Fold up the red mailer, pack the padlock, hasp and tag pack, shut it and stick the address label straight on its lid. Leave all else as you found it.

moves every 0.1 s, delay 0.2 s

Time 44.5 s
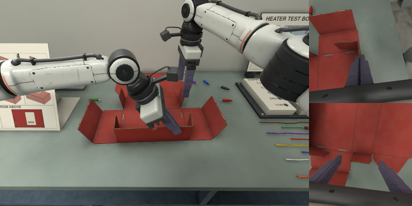C542 R528589369500600500497500600105e557530301 L518595321552585502503501400002e411537298 E500542

R500512498
R500503500
hold
hold
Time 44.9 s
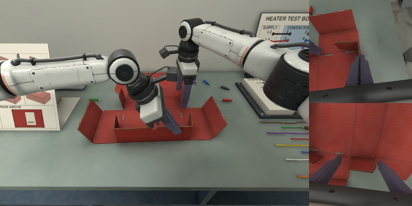C542 R528600368500600500497500600105e561534301 L518595321552585502503501400002e411537298 E500542

R501501496
R502501491
R502497488
R501492487
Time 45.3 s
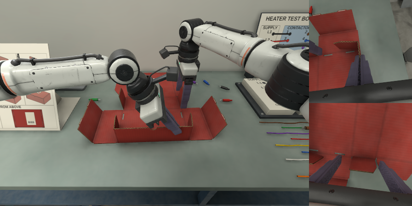C542 R528600367500600500497500600105e563534301 L518595321552585502503501400002e411537298 E500542

R501490482
R501488478498499500485
R501487476 L499506503
R500488474497500500466
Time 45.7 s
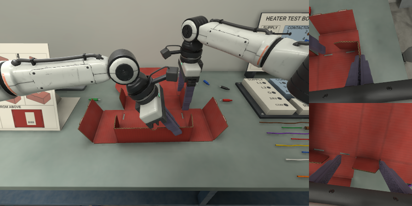C542 R529597362500600502497498600107e572532300 L518595320553585500501500400003e411537297 E500542

R501492471
R501496470
R502503470e516498494
R502507474e513498495
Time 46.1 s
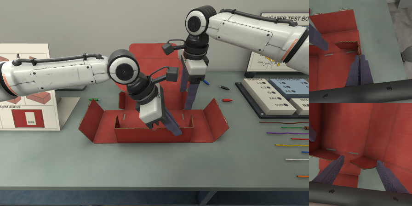C542 R529589354500600504497496600080e581528297 L518595319553585499501499400003e411537298 E500542

R502508478
R501508483496498500500
R496506491497490500500
R491505497497482500500
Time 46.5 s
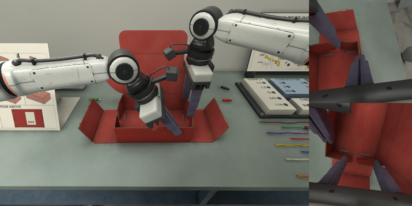C542 R529589343500600503497497600074e588527295 L518594320553585500501499400003e411537298 E500542

R489507498497479500500
R490509499498480500500
R493508500498487500500
R497508500498495500497
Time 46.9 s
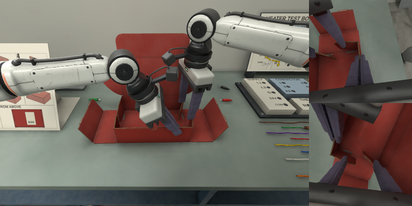C542 R527590340500600501475499597073e587528295 L518594320553585500501499400003e411537298 E500542

hold
hold
hold
hold
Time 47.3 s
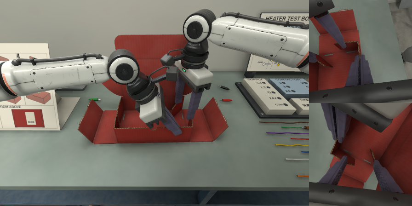C542 R525590341500600501465499594074e586528296 L518594320553585500502499400003e411537298 E500542

hold
R498507500
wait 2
L499505502501499501537
L500504501
L500503500500500501500
L498499499500501501500
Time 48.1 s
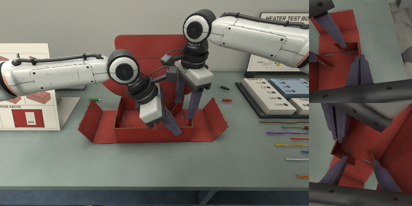C542 R525590340500600501465499594072e586528296 L518594320553585500502499400003e411537298 E500542

L488483499501500503500e494484497
L476467501500498506540e490471494
L468467503497492507540e487475492
L465475506493484506540e484481490
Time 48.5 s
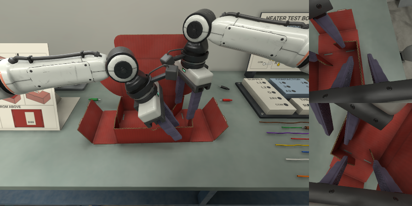C542 R525590340500600501465499594072e585528296 L516592319551586500501500400040e410535297 E500542

L464485509490476505540
L462492511488471504524
L461494512487468504500
L461494512487467504500
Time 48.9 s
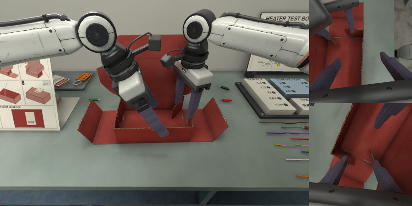C542 R525590340500600501465499594072e586528296 L501580322542591503525492403119e403525293 E500542

L461494512487468504500e486489488
L461495512487468504500
L461494511488467504500
L461495511488468504500
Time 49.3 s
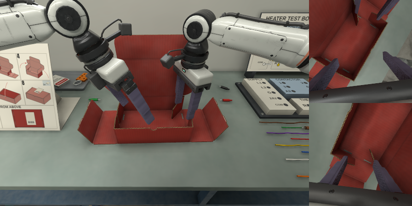C542 R525590340500600501465499594072e586528296 L484577327535594504568478430124e395522287 E500542

L462495512489469503500
L463496515491471502500e491494490
L465499521496477499500
L467501528503484496500
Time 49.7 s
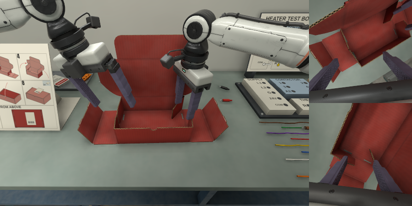C542 R525591340500600501465499594072e586528296 L467574332528596503593473476124e390520283 E500542

L470505533508490494500
L474510534511494494500
L484520525509497496500
L496529513506498498500
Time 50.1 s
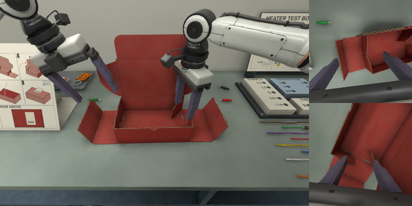C542 R525590340500600501465499594072e586528296 L452574343532594513595468501124e383522277 E500542

L510529506e500507502
L520525502
L523522501500500503500
L520522501500500507500
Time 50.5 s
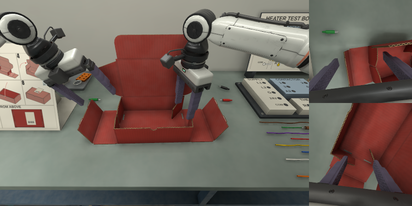C542 R525591340500600501465499594072e586528296 L450585350535591523593463501124e380527276 E500542

L512524501500500512500
L506528501500500516500
L503529501500500518500
L502526501500500517500e530493520
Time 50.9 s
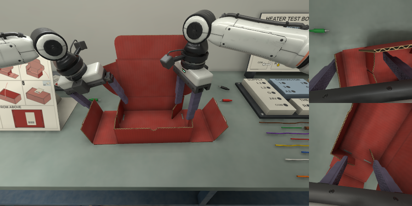C542 R525591340500600501465499594072e586528296 L458594350528593523596471501124e387527283 E500542

L501516500500500510500e519496512
L500505501
hold
hold
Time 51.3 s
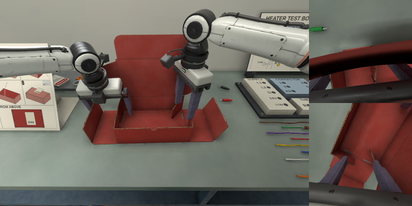C542 R525590340500600501465499594072e585528296 L459605350504597523600496501124e398525290 E500542

hold
hold
L500501501
L501502501
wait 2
